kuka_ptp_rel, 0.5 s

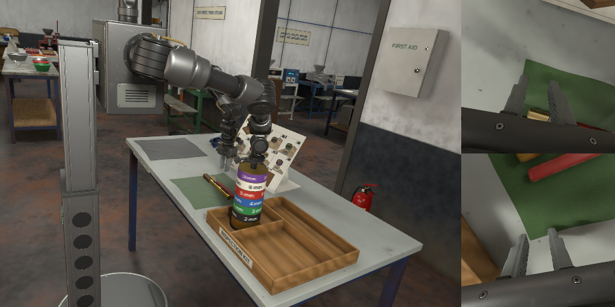R joints 78 4 -127 64 -51 5 -21, 557 -121 45, 0 0 -100, 6 100 0, 28. L joints 78 5 -127 68 -51 3 -12, 543 123 43, -1 0 -100, 19 -98 0, 29. Torso joints 885. Base. Camera -175 -1183 654, 47 82 -34, 88 -45 12

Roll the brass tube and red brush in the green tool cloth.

R: PTP_REL {A1 -3.30, A2 -1.94, A3 -1.16, A4 -5.91, A5 1.64, A6 1.11, A7 -7.66}
L: PTP_REL {A1 -3.73, A2 -0.60, A3 1.26, A4 -4.98, A5 0.28, A6 -0.64, A7 -9.25}
